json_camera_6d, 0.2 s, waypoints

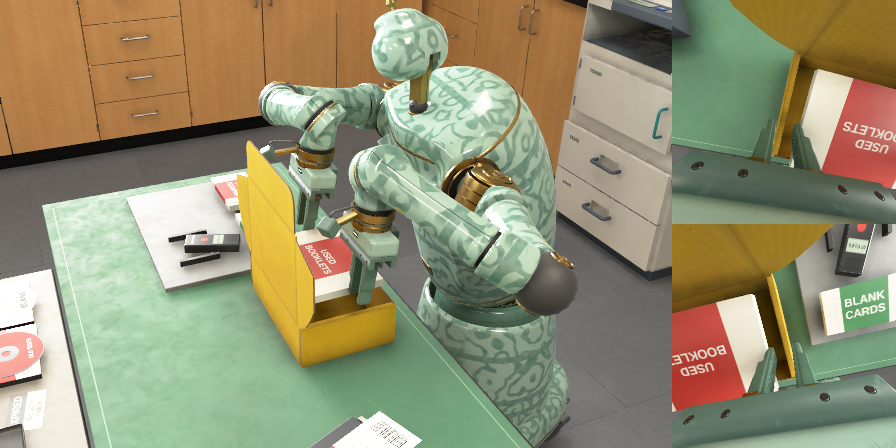R -57 -4 1410, -14 88 45, -39 -47 79, 23. L 39 109 1219, -13 89 44, -40 -45 80, 23. Base. Camera 1582, 0 -87 -50
{"right": {"position": [-0.057, -0.004, 1.410], "rotation": [-0.908, 0.071, -0.412, -0.395, -0.469, 0.790], "gripper": 0.023}, "left": {"position": [0.039, 0.109, 1.219], "rotation": [-0.909, 0.071, -0.411, -0.397, -0.449, 0.801], "gripper": 0.023}, "base": [0.000, 0.000, 0.000]}

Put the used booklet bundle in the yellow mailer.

{"right": {"position": [-0.060, 0.009, 1.409], "rotation": [-0.906, 0.070, -0.417, -0.402, -0.450, 0.798], "gripper": 0.027}, "left": {"position": [0.034, 0.117, 1.225], "rotation": [-0.911, 0.070, -0.407, -0.391, -0.464, 0.795], "gripper": 0.027}, "base": [0.000, 0.000, 0.000]}
